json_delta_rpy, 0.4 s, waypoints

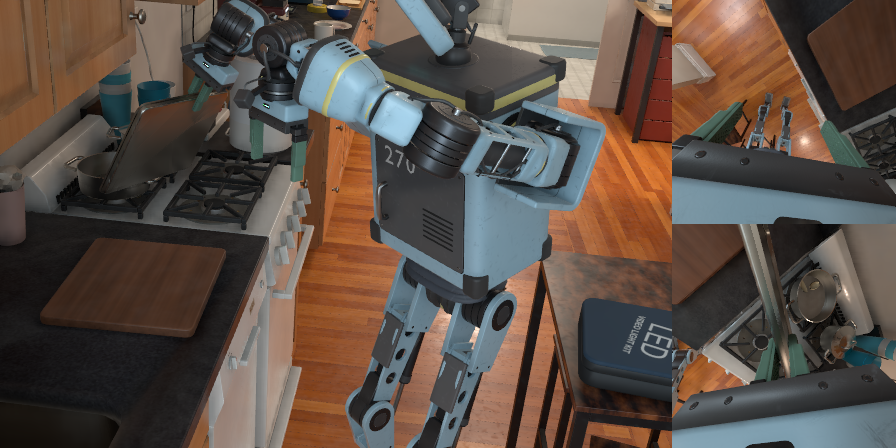R 345 -461 290, 24 -38 -89, 29 -85 44, 14. L 455 15 333, 0 0 -100, 0 -100 0, 110. Camera 1246 1121 876, -58 -69 -43, -78 62 6

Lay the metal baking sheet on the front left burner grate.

{"right": {"position": {"x": -14.2, "y": 102.5, "z": -65.4}, "rotation": {"roll": -18.7, "pitch": 0.7, "yaw": -13.6}, "grip": 0.00}, "left": {"position": {"x": 0.3, "y": 0.4, "z": -0.4}}}
